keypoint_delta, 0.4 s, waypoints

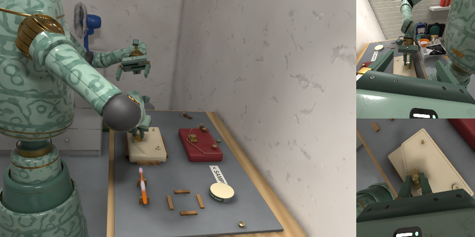R -93 559 1037, 10 84 53, 98 0 -20, 23. L -150 366 1180, 0 31 -95, -96 26 8, 110. Base. Camera 1396, 5 41 91, 99 -12 0

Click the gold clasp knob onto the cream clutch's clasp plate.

R500502499486499504515499498 L500500500 B500500500
